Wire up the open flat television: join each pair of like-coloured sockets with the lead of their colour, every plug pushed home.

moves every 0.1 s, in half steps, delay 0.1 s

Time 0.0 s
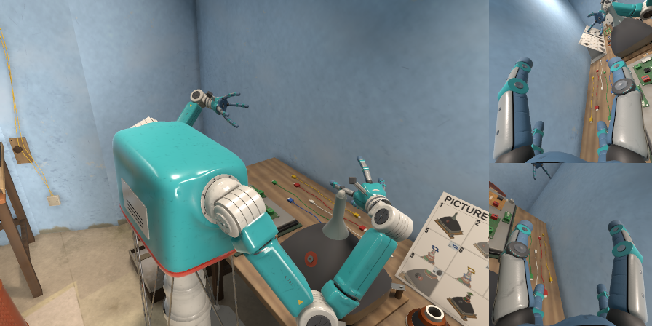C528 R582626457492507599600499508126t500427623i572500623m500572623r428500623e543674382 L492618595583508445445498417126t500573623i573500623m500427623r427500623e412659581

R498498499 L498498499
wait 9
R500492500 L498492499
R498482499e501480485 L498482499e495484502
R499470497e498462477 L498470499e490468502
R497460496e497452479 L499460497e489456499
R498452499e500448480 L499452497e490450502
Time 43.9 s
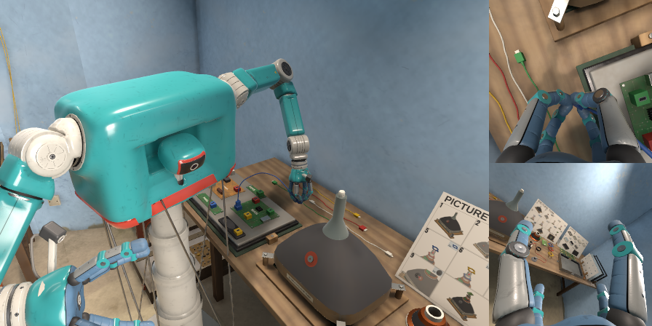C528 R468586326596507528528499404126t500427623i572500623m500572623r428500623e375627348 L558681514516596477443490418000t500509618i505500616m500495616r477500624e529582575

L532528502524506454500t500482486i477500479m500523480r543500465
L526528506522500453500t500479483i474500475m500526476r546500460
L520530509522496453500t500478482i473500473m500527474r547500458
L514534509522494453500
L507534503520494458500e439588469
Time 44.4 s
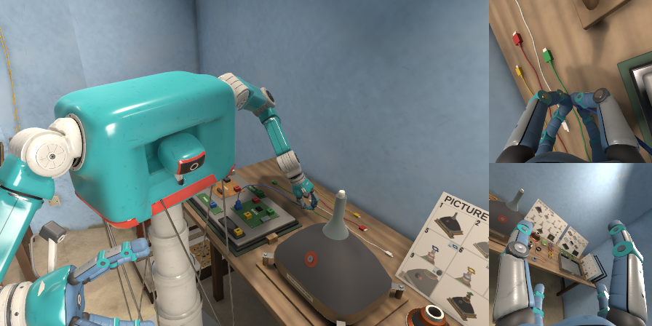C528 R468586326596507528528499404126t500427623i572500623m500572623r428500623e375627348 L567690516555583497447532421000t500509618i505500616m500495616r477500624e511610573

L499526497517496468500
L495516496512498479500t500482486i477500480m500523481r543500466
L496506498505498489500t500486490i482500486m500518487r538500473
hold
hold
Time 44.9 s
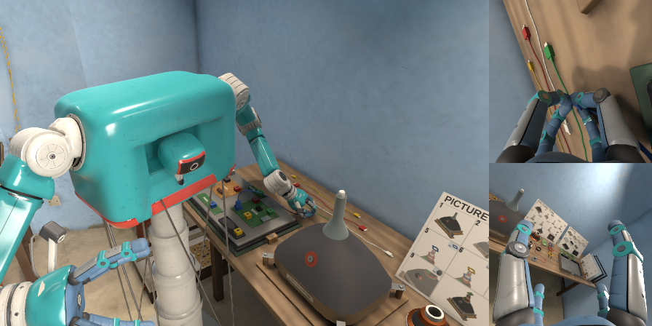C528 R468586326596507528528499404126t500427623i572500623m500572623r428500623e375627348 L567695516572569507459551424000t500509618i505500616m500495616r477500624e503621568

hold
Lt500492495i489500493m500510493r524500488
Lt500499499i499500499m500501499r503500499
Lt500501500i501500500m500499500r499500500
Lt500503501i502500500m500498500r499500500
L500498500t500504500i502500500m500497500r498500499
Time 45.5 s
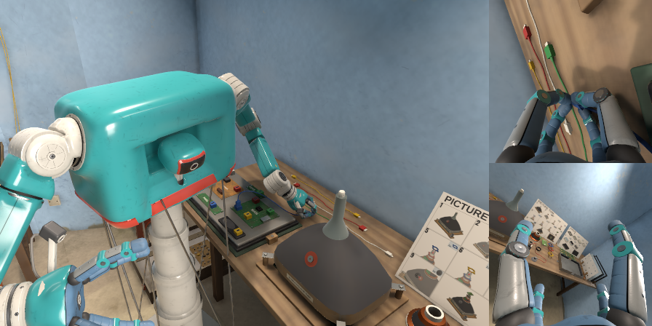C528 R468586326596507528528499404126t500427623i572500623m500572623r428500623e375627348 L567695516572569507459551424004t500510619i507500617m500493617r474500625e504621568

Lt500509502i509500502m500491502r495500499
Lt500514503i514500504m500486505r494500499
Lt500516503i515500504m500485505r494500499
Lt500509502i512500503m500488504
Li508500502m500492502r495500500
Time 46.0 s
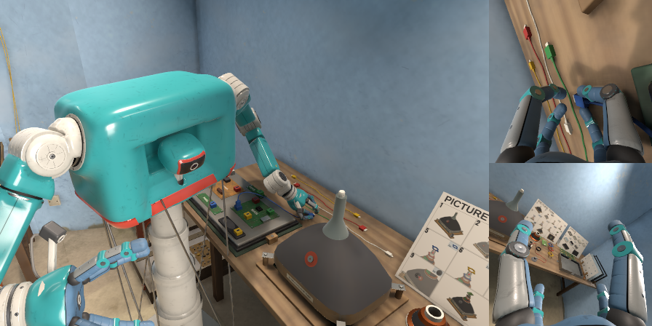C528 R468586326596507528528499404126t500427623i572500623m500572623r428500623e375627348 L567694516572569507459551424034t500527622i521500621m500479621r471500622e504621568

L500494500500502500500t500500501
L501482498i503500501m500497501r495500501
L496462498502502501500r499500501
L481436498r504500500e502468523
L472424498r506500500e501460527
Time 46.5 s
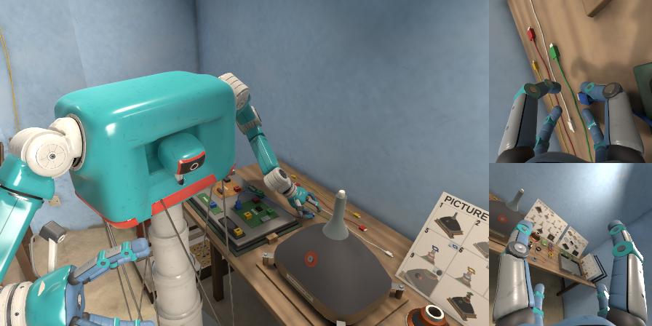C528 R468586326596507528528499404126t500427623i572500623m500572623r428500623e375627348 L567689515572569507458551425042t500528623i527500623m500473623r466500623e504616571

L472430498e496466522
L480450500e495478515
L491476500
hold
L500498500
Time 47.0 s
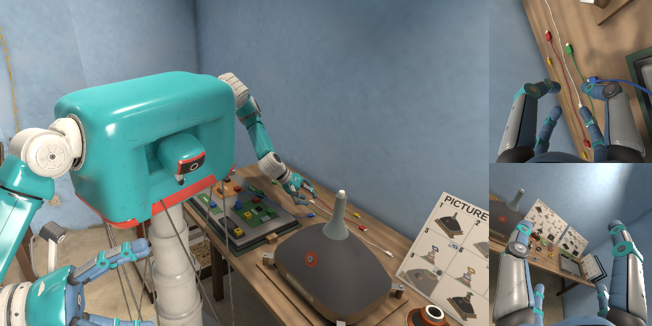C528 R468586326596507528528499404126t500427623i572500623m500572623r428500623e375627348 L561676515571570507457551425042t500528623i527500623m500473623r472500623e504611575

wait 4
L497498501
hold
hold
hold
L494480499498498499500t500501500i501500500m500499500r499500500
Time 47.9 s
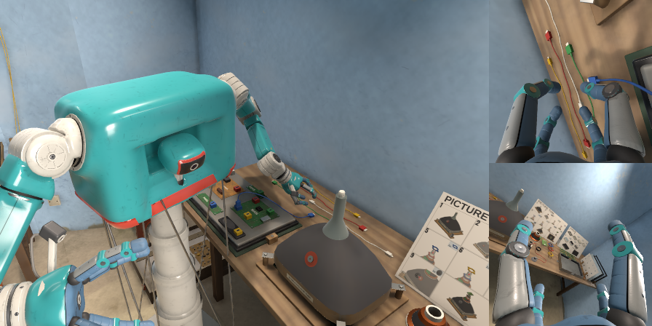C528 R468586326596507528528499404126t500427623i572500623m500572623r428500623e375627348 L561676515572570507457551425042t500528623i527500623m500473623r472500623e503611575

L487466499499494502500
L491492496500478509500
L496528489500464513500e502566457
L492550483500456509500e494586438
L488558483501456498500e479586431
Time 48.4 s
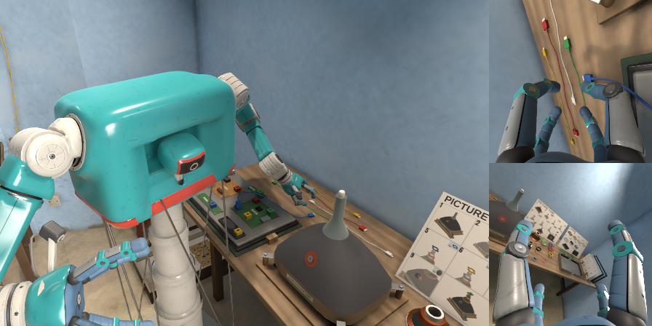C528 R468586326596507528528499404126t500427623i572500623m500572623r428500623e375627348 L559679513563574523474548417044t500529623i528500623m500472623r471500623e502622567

L494554493502466492500e480564444
L505544503502480490500
L509526504501490494500
hold
hold
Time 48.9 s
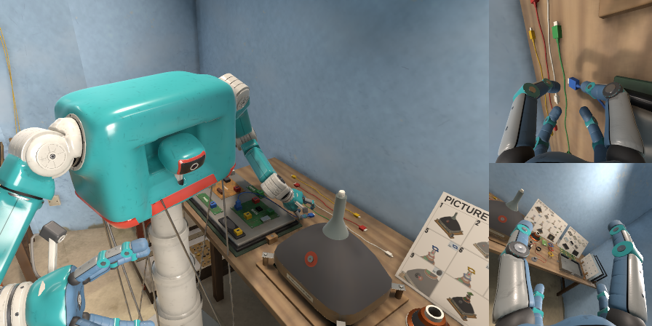C528 R468586326596507528528499404126t500427623i572500623m500572623r428500623e375627348 L559689513562570535492550414044t500529623i528500623m500472623r471500623e499632558

hold
L499498502
hold
L505502504500502500500
L517508510500504500500
L528512515501506498500
L532516517501508498500
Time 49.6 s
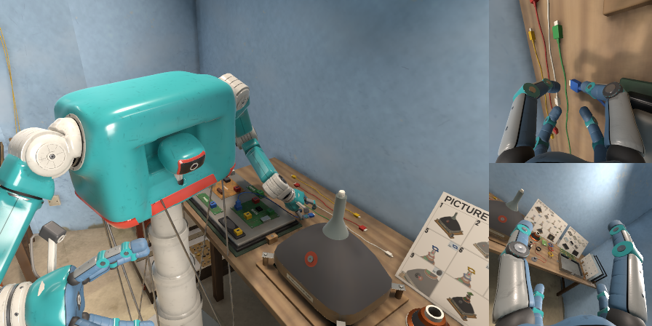C528 R468586326596507528528499404126t500427623i572500623m500572623r428500623e375627348 L562691515563570534490551414044t500529623i528500623m500472623r471500623e500631559

L528520515
L521520512500502500500
L511514505
L504504502e509498500
hold
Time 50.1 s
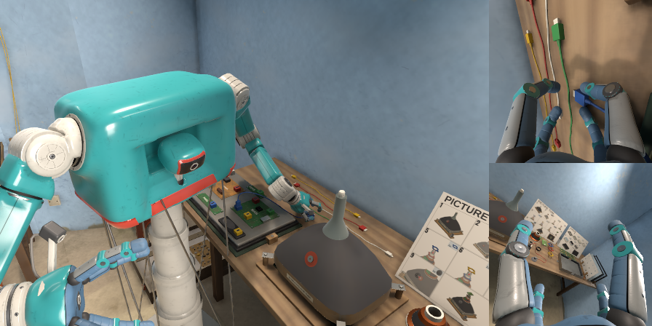C528 R467586325596507528528499404126t500427623i572500623m500572623r428500623e375627348 L567695517565569532488551415042t500527623i528500623m500472623r472500623e503630559

hold
Lt500502501r499500501
Lt500493501i492500500m500508500r507500501
L497502501t500489500i489500500m500512500r511500500
L497504501t500488500i488500500m500512500r512500500
L497504501t500493497i491500496m500510496r510500496
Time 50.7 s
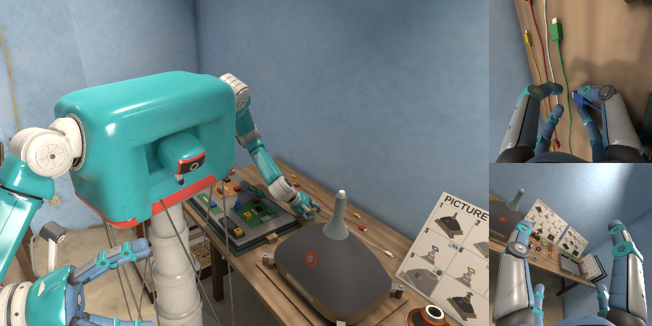C528 R468586326596507528528499404126t500427623i572500623m500572623r428500623e375627348 L567695517564569532488551415026t500519624i520500623m500481624r479500624e503630559

L497504501t500484490i478500486m500523485r524500485
L500504500t500473480i467500473m500533472r537500470
L500502500t500468475i467500469m500533468r541500462
Lt500470477i475500477m500524477
Lt500473479i475500478m500523478
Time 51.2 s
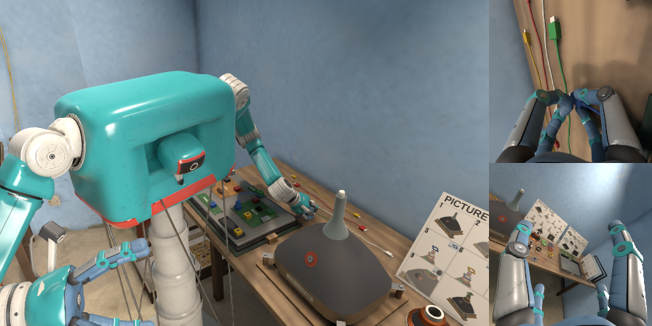C528 R467586326596507528528499404126t500427623i572500623m500572623r428500623e375627348 L567696517564569533488551415005t500514620i506500614m500496614r480500622e503630559

Lt500475482m500523479
hold
hold
L500498500
hold
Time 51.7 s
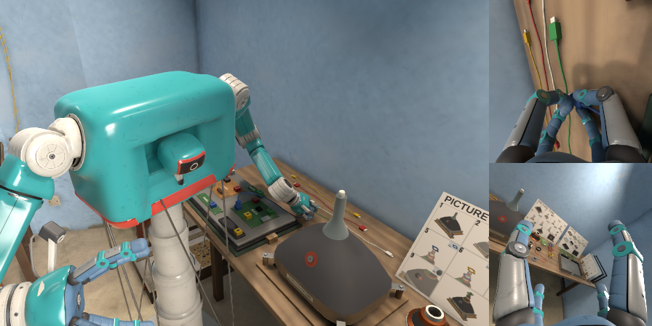C528 R468586326596507528528499404126t500427623i572500623m500572623r428500623e375627348 L567696517564569532488551415004t500514619i506500615m500496615r480500622e503630559

hold
Lm500523478r543499462
L500498500t500477484r543499461
Lt500478485r543499461
Lt500480486i476500478r544500460
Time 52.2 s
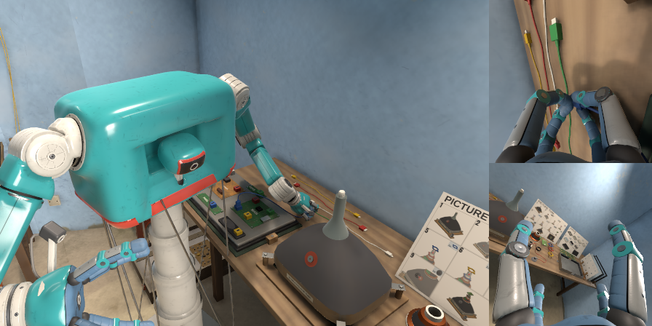C528 R468586326596507528528499404126t500427623i572500623m500572623r428500623e375627348 L567695517564569532488551415000t500510618i506500615m500496615r478500623e503630559

Lt500482487m500522478
Lt500487492i483500486m500516486r536500475
Lt500496498i496500496m500504496r513500495
Lt500501500i503500500m500497500r499500500
Lt500502500i505500500m500495500r498500500
L496502503t500502500i505500501m500495501r497500500
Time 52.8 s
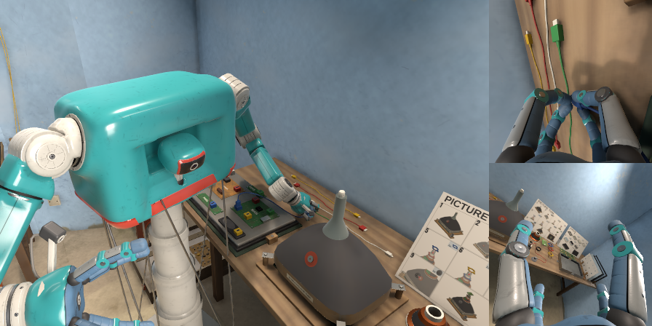C528 R468586325596507528528499404126t500427623i572500623m500572623r428500623e375627348 L568695517565569532488551415007t500514619i509500615m500493615r476500623e503630559

Lt500503500i506500501m500493501r496500500
Lt500510502i513500505m500485505r492500500
Lt500514503i515500506m500484507r491500501
Lt500515503i513500506m500485506r489500501
Lt500507502i509500504r488500502
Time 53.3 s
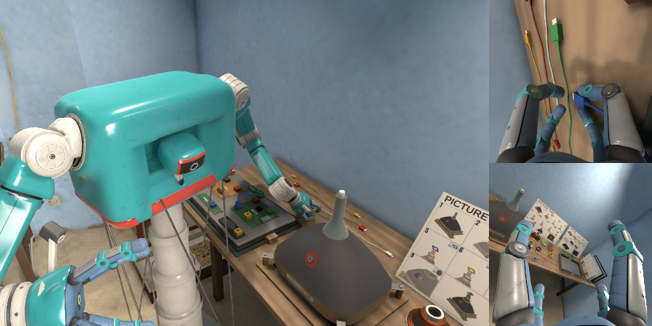C528 R468586326596507528528499404126t500427623i572500623m500572623r428500623e375627348 L567695517565569532488551415035t500525622i524500621m500477621r474500622e503630559

L497500501t500506502m500494502r488500502
L496494503t500506502m500497501r489500502
L488484497t500506502r489500502
L462472478r491500502
L444466465t500499500r500500501e478508496
